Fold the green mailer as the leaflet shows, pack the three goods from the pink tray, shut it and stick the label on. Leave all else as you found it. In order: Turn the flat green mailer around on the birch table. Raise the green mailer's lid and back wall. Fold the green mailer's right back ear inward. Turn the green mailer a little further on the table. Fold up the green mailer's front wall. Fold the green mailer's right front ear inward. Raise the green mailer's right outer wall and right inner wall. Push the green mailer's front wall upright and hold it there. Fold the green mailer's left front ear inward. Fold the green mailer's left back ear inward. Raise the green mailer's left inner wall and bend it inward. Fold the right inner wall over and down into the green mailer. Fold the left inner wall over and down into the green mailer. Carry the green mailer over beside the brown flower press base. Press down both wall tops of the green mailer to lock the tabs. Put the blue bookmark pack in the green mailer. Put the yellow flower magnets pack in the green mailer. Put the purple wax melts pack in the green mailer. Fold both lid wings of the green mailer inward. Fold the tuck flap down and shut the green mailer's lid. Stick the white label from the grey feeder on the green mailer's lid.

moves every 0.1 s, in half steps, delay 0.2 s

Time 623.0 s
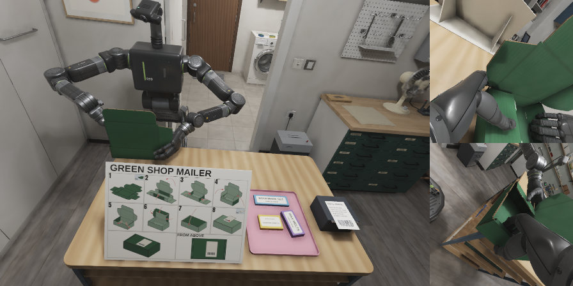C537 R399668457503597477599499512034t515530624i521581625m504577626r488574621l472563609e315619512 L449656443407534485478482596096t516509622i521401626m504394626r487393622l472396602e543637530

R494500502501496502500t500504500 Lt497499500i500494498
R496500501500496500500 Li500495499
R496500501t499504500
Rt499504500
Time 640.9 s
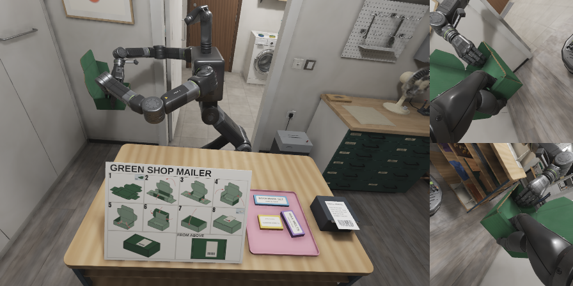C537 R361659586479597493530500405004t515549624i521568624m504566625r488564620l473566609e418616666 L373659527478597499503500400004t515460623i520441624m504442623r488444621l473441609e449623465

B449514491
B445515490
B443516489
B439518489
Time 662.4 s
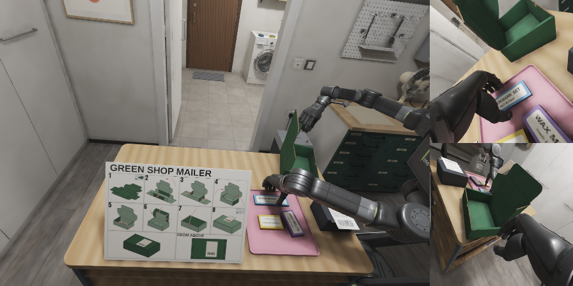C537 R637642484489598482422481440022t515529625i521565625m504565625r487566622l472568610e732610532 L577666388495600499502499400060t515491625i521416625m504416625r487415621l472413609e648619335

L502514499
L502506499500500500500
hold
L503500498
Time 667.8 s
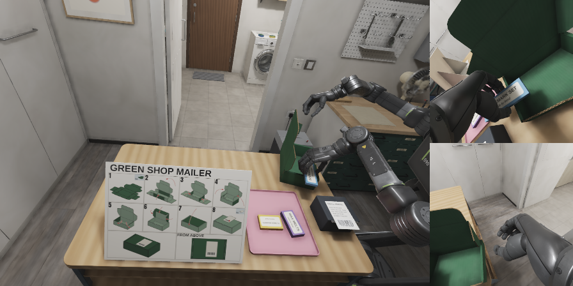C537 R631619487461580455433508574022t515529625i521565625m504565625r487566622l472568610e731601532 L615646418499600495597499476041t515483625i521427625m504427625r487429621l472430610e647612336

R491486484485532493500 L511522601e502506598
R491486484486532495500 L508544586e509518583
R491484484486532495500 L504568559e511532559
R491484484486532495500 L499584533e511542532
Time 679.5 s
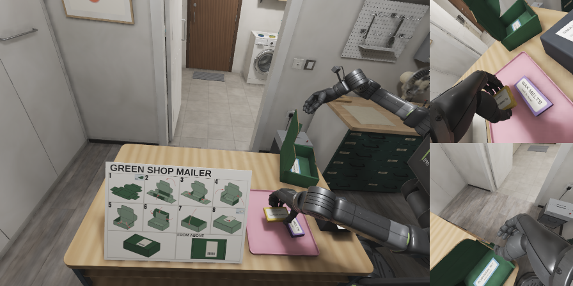C537 R624611479446575461480533592022t515529625i521565625m504565625r487566622l472568610e713593522 L579653365490599499512500401050t515488625i521423625m504423625r488423622l473427609e654615313

L559478519500462500500
L559484524502462499500
L557486528502460499500
L554486530502460499500
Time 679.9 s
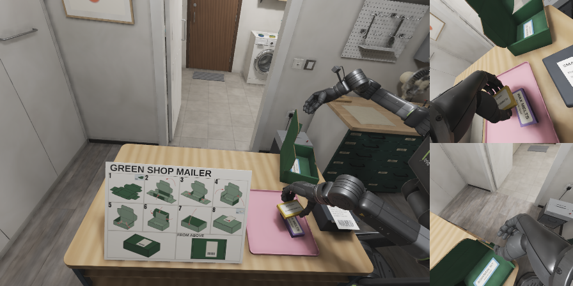C537 R624611479446575462480533592022t515529625i521565625m504565625r487566622l472568610e713593522 L590649368490599496537500407050t515488625i521423625m504423625r488423622l473427609e661613300

L549486536500460500500
L545488541499460498500
L541490549502460499500
L536492553502460499500
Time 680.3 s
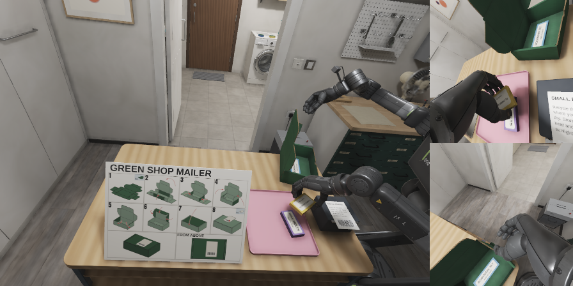C537 R624611479446575462480533592022t515529625i521565625m504565625r487566622l472568610e713593522 L601647375492599493562499422050t515488625i521423625m504423625r488423622l473427609e663612297

L532494554500460500500
L527494554500462500500
L525496558500460500500e465494558
L521498559500460500500
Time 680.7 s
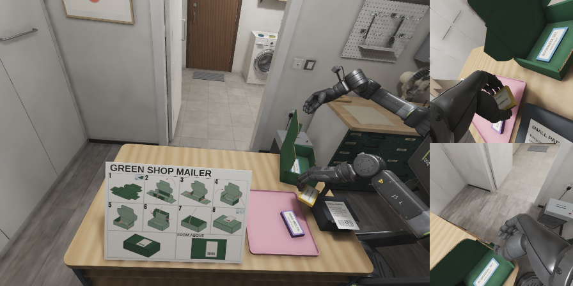C537 R624611479446575462480533592022t515529625i521565625m504565625r487566622l472568610e712593522 L607646386494599492582500442050t515488625i521423625m504423625r488423622l473427609e658612304

L518496561500460500500
L516496563500464500500
L519496573500472500500
L524498587500480500500
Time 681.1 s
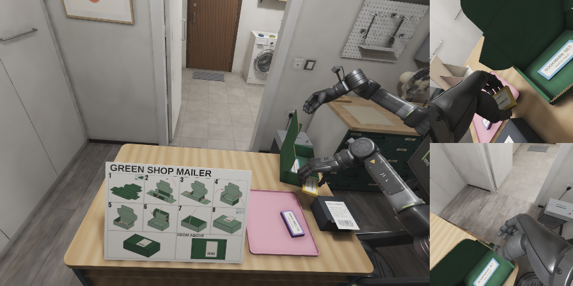C537 R624611480446575462480533592022t515529625i521565625m504565625r487566622l472568610e712593522 L610646399497599490594500467050t515488625i521423625m504423625r488423622l473427609e651611319

L525500598e478492603
L523500610
L520498612
L519504610500500500500
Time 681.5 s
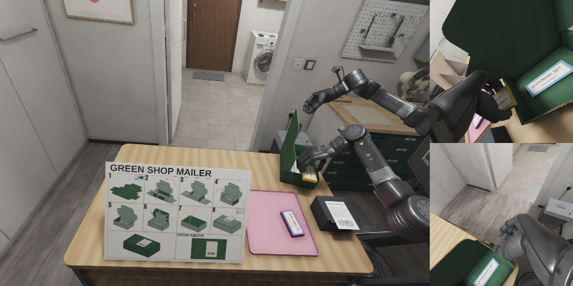C537 R624611480446575462480533592022t515529625i521565625m504565625r487566622l472568610e712593522 L615646419498599490597500475050t515488625i521423625m504423625r488423622l473427609e646610339

L515518603
L512536591e512510591
L506562565e513524562
L500576537e512536536
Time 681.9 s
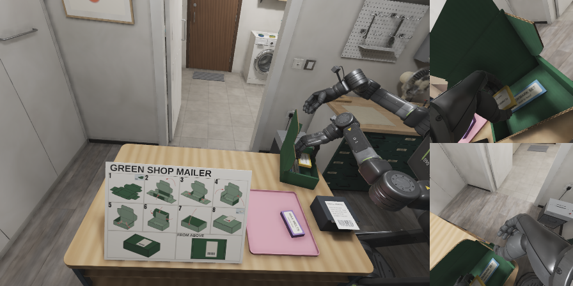C537 R624612480446575461480533592022t515529625i521565625m504565625r487566622l472568610e712593522 L617650441498599489597499476050t515488625i521423625m504423625r488423622l473427609e647611361

L498572514t499487498m501504499r500502500e509538516
L497554502
L500532497
L502516499
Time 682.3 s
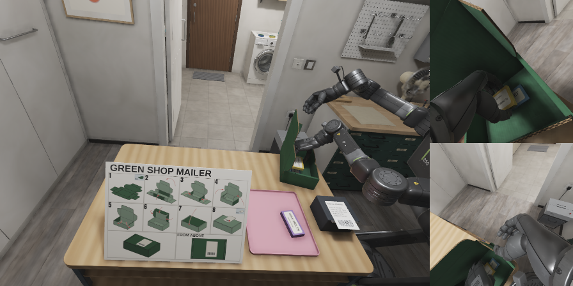C537 R624611480446575461480533592022t515529625i521565625m504565625r487566622l472568610e712593522 L617664447498599489597499476050t515488624i521423625m504423625r488423622l473427609e649618366

L500506497
L500500497
hold
hold
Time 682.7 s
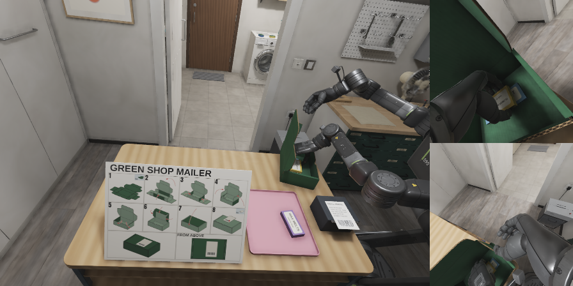C537 R624611480446575461480533592022t515529625i521565625m504565625r487566622l472568610e712593522 L617667447498599490597499475050t515488624i521423625m505423625r488423622l473427609e650619366

hold
hold
L502498496
hold
Lt501487499
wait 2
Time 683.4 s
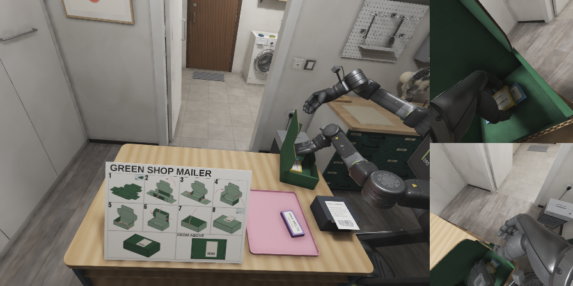C537 R624611480446575461480533592022t515529625i521565625m504565625r487566622l472568610e712593522 L617667446498599490597499475050t515488624i521423625m505423625r488423622l473427609e650619365

Lt500493500i500504500m500502500r500501500
Lt499500500i500501500m500500501r500499500
Lt500501500i500499500m500499500l500499500
Lt500501500i500498500m500498500r500498500l500498500
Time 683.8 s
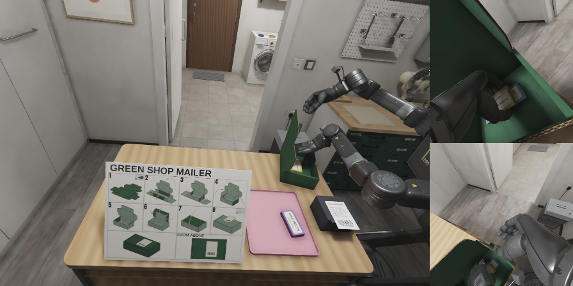C537 R624611480446575461480533592022t515529625i521565625m504565625r487566622l472568610e712593522 L617667446498599490597499475051t515489624i521423625m504423626r488423622l473427609e650619365

Lt500501500i500497500m500497499r500497500l500497500
Lt500502500i500497500m500497500r500496500l500496500
Lt500506500i500492500m500492500r500490500l500490500
Lt500504500r500492500l500489500
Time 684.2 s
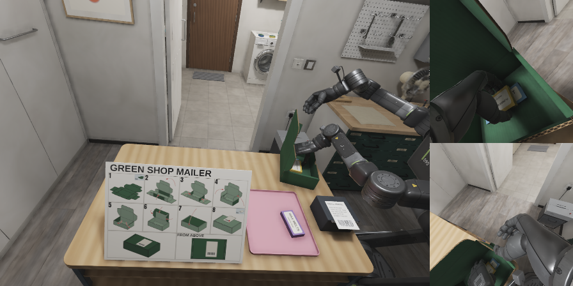C537 R624611480446575461480533592022t515529625i521565625m504565625r487566622l472568610e712593522 L617667446498599490597499475056t515491624i521420625m504420625r488420622l473424609e650619365

Lt500502500
hold
Lm499498500
hold
L502488496l500499500
L504474495m500499499
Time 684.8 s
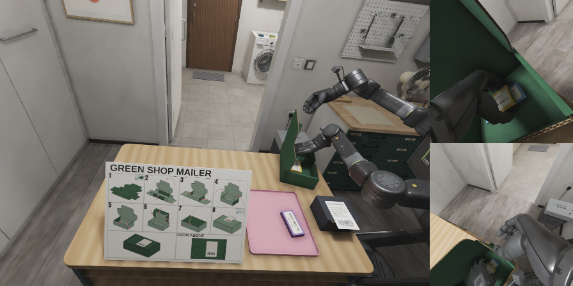C537 R624611480446575461480533592022t515529625i521565625m504565625r487566622l472568610e712593522 L617667446498599490597499475067t515494624i521413625m504412626r487412622l473413609e650619365

L505448494
L509420489m500501500l500499500
L509408471l500498500e489452478
L507416448
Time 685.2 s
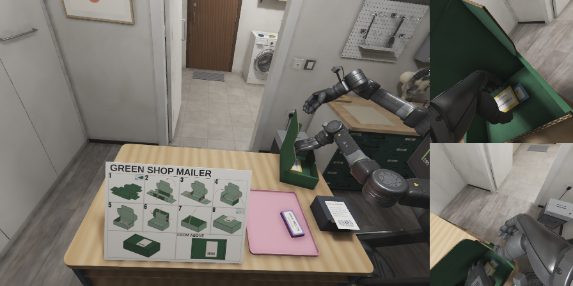C537 R624611480446575461480533592022t515529625i521565625m504565625r487566622l472568610e712593522 L618657445498599490597500475067t515494624i521413625m504412625r488412622l473412609e649615365

L499438424500498500500
L492464404502494499500
L488486392502490499500
L487498388504486499500e501506400
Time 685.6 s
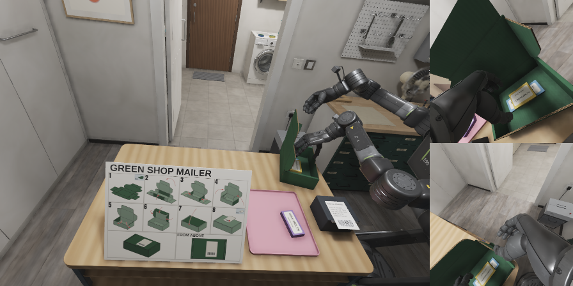C537 R624611480446575461480533592022t515529625i521565625m504565625r487566622l472568610e712593522 L618644432498600490597500477067t515494624i521413625m504413625r488412622l472410609e646609352

L485504387504482499500e507506398
L480506388506480498500e514508401
L475506392506480498500e520512406
L467506393506482501500e525510412
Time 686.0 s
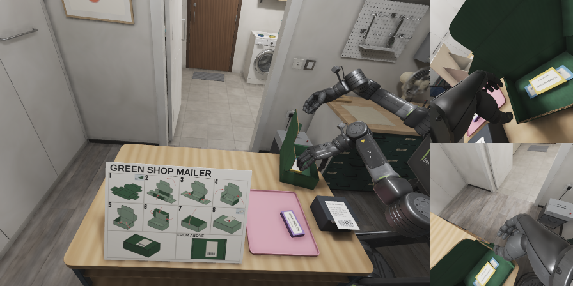C537 R624611480446575461480533592022t515529625i521565625m504565625r487566622l472568610e713593522 L614645409499600494599500489067t515494624i521413625m504413625r488412622l472410609e648611331

L459512396506482501500e527508418
L450514401506480501500e529508427
L445516404504480499500e528508437
L443516408504480499500e527504448
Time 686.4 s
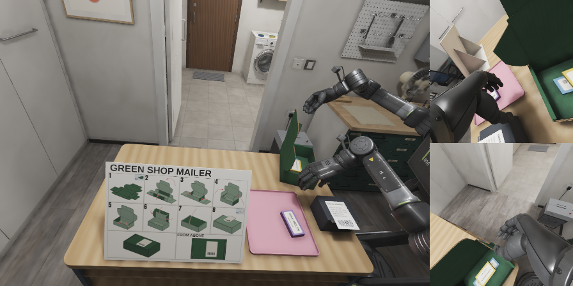C537 R624612480446575461480533592022t515529625i521565625m504565625r487566622l472568610e712593522 L606648387500600498600500503067t515494624i521413625m504413625r488412622l472410609e653613313

L444524412506482501500
L445532418506484501500
L456538436504486499500
L473536460
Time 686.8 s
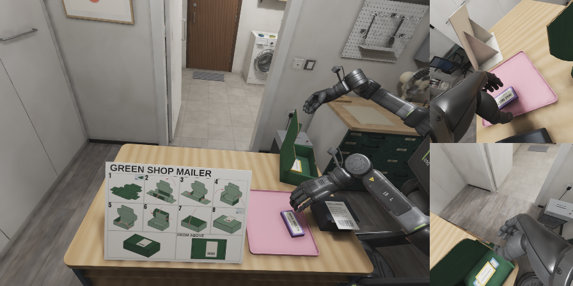C537 R624611479446575461480533592022t515529625i521565625m504565625r487566622l472568610e713593522 L594653369500600502599500515067t515494624i521413625m504413625r488412622l472410609e659615304

L489524481
L498510494500498503500
hold
L503498500
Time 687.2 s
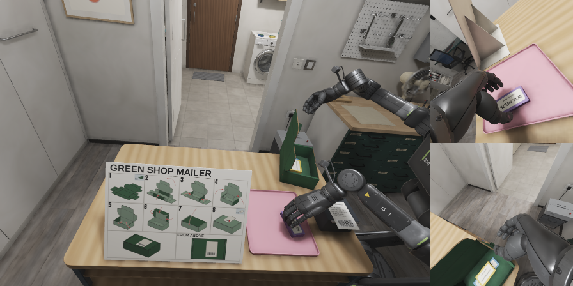C537 R624611479446575462480533592022t515529625i521565625m504565625r487566622l472568610e713593522 L590659363500600503598499519067t515494624i521413625m504413625r488412622l472410609e661617302

hold
L501502502
L501508502
L501522502
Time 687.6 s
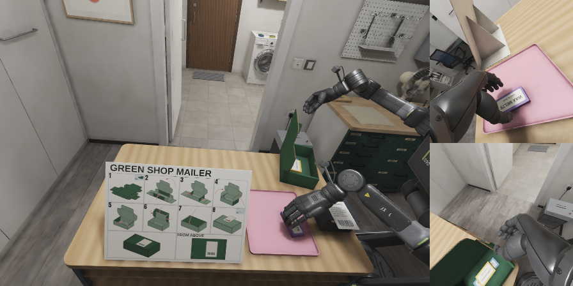C537 R624611479446575462480533592022t515529625i521565625m504565625r487566622l472568610e713593522 L590659363499600503598500520067t515494624i521413625m504413625r488412622l472410609e661617302

L500534500
L498540501
L498534501500498500500
L501526502
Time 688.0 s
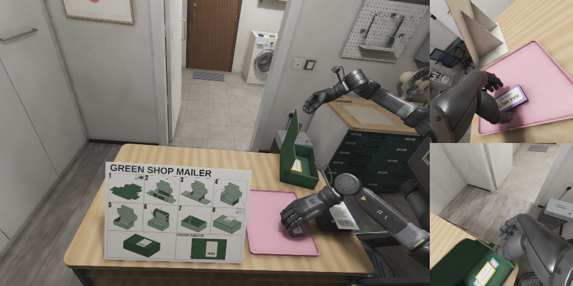C537 R624611479446575462480533592022t515529625i521565625m504565625r487566622l472568610e713593522 L589665364500600503598500520067t515494624i521413625m504413625r488412622l472410609e661620302

L503516500
L503508500
hold
hold
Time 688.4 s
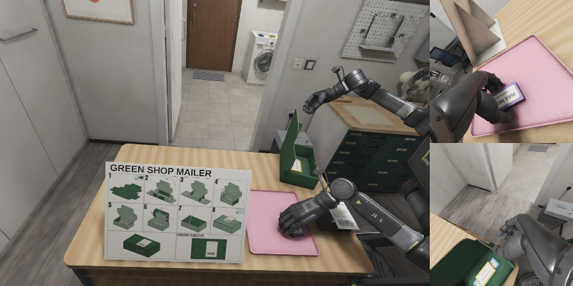C537 R624611479446575462480533592022t515529625i521565625m504565625r487566622l472568610e713593522 L589670364500600503598500520067t515494624i521413625m504413625r488412622l472410609e661621303

Lt500497500i500503500m500503500r500503500l500502500
Lt500495500i500505500m500505500r500505500l500504500
Lt500495500i500505500l500504500
Lt500495500i500505500m500505500r500505500l500504500
Lt500495500i500505500m500505500r500505500l500505500
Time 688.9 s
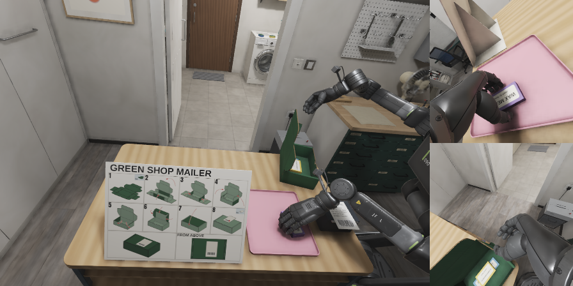C537 R624611479446575462480533592022t515529625i521565625m504565625r487566622l472568610e712593522 L589670364499600503598500520061t515491624i521416625m504415625r488416622l473414609e661622303

Li500505500m500505500r500505500
Lt500496500i500505500m500505500r500505500l500504500
Lt500496500i500505500m500505500r500505500l500504500
Lt500496500i500505500m500505500r500505500l500504500
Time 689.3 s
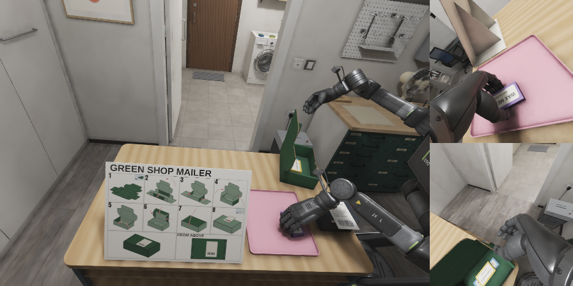C537 R624611479446575462480533592022t515529625i521565625m504565625r487566622l472568610e712593522 L589670364499600503598500520050t515486624i521422625m504420625r488421622l473419609e661622303

Lt500501500i500501500m500505500r500505500l500504500
Li500499500m500505500r500500499l500505500
Lm500505500r500499500
Lt500497500i500501500m500499500r500501500l500504500
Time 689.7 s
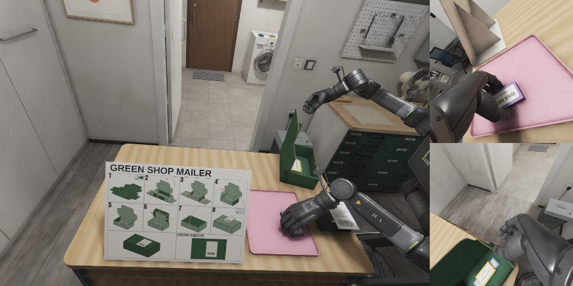C537 R624611479446575462480533592022t515529625i521565625m504565625r487566622l472568610e712593522 L589670364500600503598500520046t515486625i521425626m504425625r487426622l472424609e661622303

Lt500492500i500504500m501500500r500501500
Lt501488499i500506499m501501500
Lt501487499i500506499m500503500r500502500
Lt500488498i500506499m500503499
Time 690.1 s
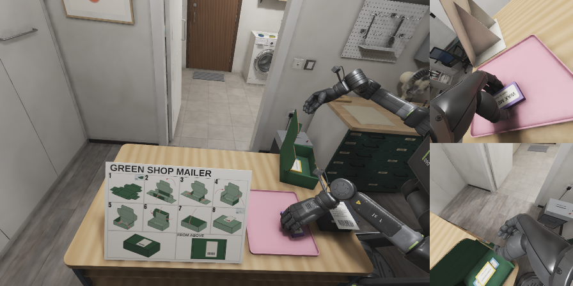C537 R624611479446575462480533592022t515529625i521565625m504565625r487566622l472568610e712593522 L589670364500600503598500520045t515486625i521426626m504426625r487426622l472428609e661622303

Lt500487498i500508499m500505499l500502500
Lr500503499
hold
hold
L503488500e499490498
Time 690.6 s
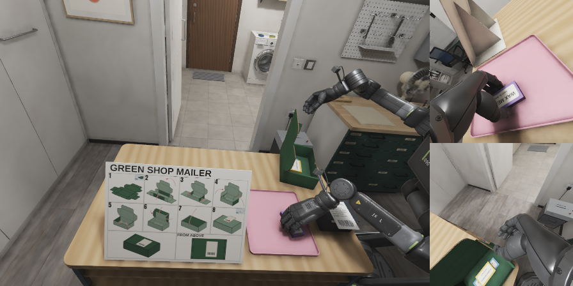C537 R624611479446575462480533592022t515529625i521565625m504565625r487566622l472568610e712593522 L589670364500600503598500520043t516485624i521427626m504427625r487427622l472430609e661622303

L503476500e498484497
L504448502500502500500
L509426506
L525412517500508500500
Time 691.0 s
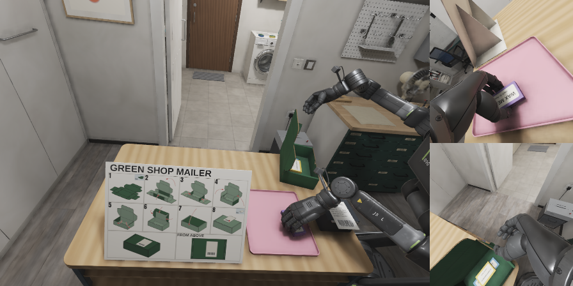C537 R624612479446575462480533592022t515529625i521565625m504565625r487566622l472568610e712593522 L590666364500600503598500520043t516485624i521427626m504427625r487427621l472430609e661619302

L543418528500516500500
L557436548500522500500
L564456564500526500500
L561472584500528500500e481490529
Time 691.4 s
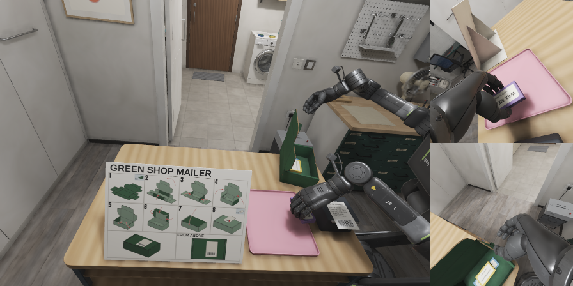C537 R624611479446575462480533592022t515529625i521565625m504565625r487566622l472568610e712593522 L597650370500600503599500511043t516485624i521427626m504427625r487427621l472430609e660614302

L552482591500528500500e475492540
L543490600500528500500e470496554
L537496602500528497500e470502561
L531496604502524499500e470502571
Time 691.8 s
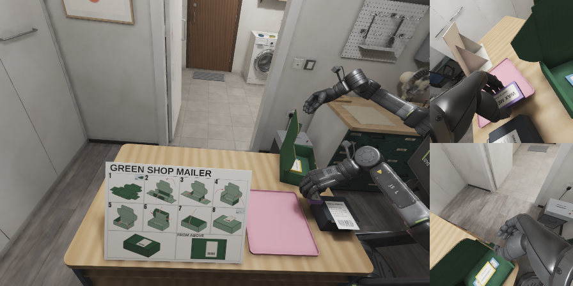C537 R624612480446575462480533592022t515529625i521565625m504565625r487566622l472568610e712593522 L608646388500600503600500491043t516485624i521427626m504427625r487427621l472430609e655613309

L525496603500518500500t498487498r500501500l501500500e471500578
L525498606500512500500e472498587
L522498605
L518498606
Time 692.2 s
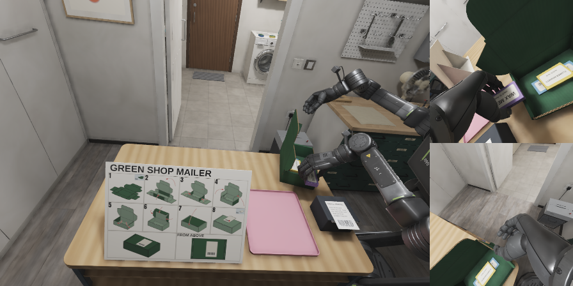C537 R624612480446575462480533592022t515529625i521565625m504565625r487566622l472568610e712593522 L613646410502600503597499477043t515485624i521427626m504427625r487427622l473430609e649613326

L515502605
L512514598
L509528590
L503550565t501487498l499501500e506520560
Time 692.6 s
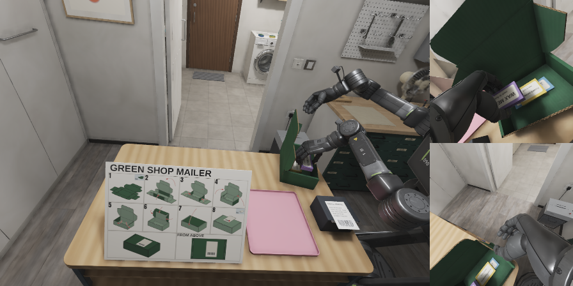C537 R624611480446575462480533592022t515529625i521565625m504565625r487566622l472568610e712593522 L616647432502600503597499476043t514485624i521427626m504427625r487426622l473430609e646613346

L499566540e508528534
L498560514
L500546503
L500526497
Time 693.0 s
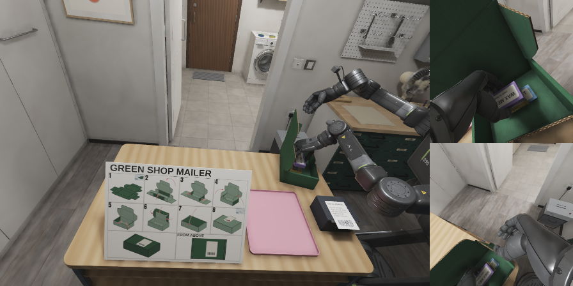C537 R624612480446575461480533592022t515529625i521565625m504565625r487566622l472568610e712593522 L616659442502600502597499476043t515485624i521427626m504427625r487427622l472430609e648618356

L500514497501500502500
hold
hold
hold
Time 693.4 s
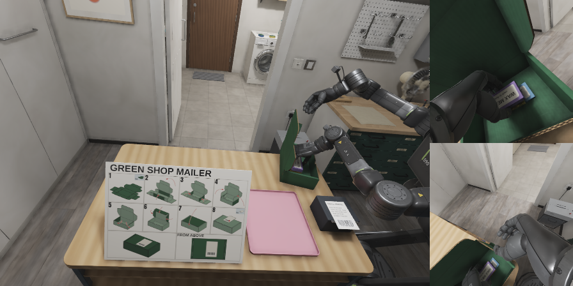C537 R624611480446575461480533592022t515529625i521565625m504565625r487566622l472568610e713593522 L616663442501600503597500476043t515485624i521427626m504427625r487427622l472430609e648621356

Lt500493499i500503499m500502499
Lt500500501i500501500m500501500r500501500
Lt500501500i500499500m500499500r500499500l500499500
Lt500501500i500498500m500498500r500498500l500498500
Lt500501499i500497500m500497500r500497500l500497500
